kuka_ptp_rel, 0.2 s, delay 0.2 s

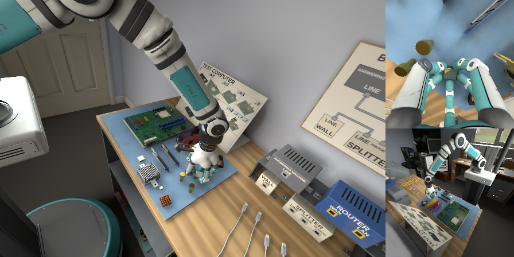R joints 31 50 90 0 40 -25, 566 -299 23, 0 0 -100, 100 -9 0, 34, tips 0 -24 147, 24 -8 146, 15 20 147, -15 20 147, -24 -8 146. Torso joints 672. Base. Camera 206 -556 581, 57 54 -62, 77 -62 17

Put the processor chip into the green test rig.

PTP_REL {A1 -0.01, A2 0.04, A3 -0.05, A4 -0.01, A5 0.03, A6 0.02}
GRIP(14.5)
SET_thumb({thumb_x 0.0, thumb_y -3.5, thumb_z -0.4})
SET_index({index_x -3.4, index_y 1.6, index_z 0.2})
SET_middle({middle_x 1.9, middle_y 2.4, middle_z -0.3})
SET_ring({ring_x -1.9, ring_y 2.5, ring_z -0.3})
SET_little({little_x 0.9, little_y 0.7, little_z 0.0})
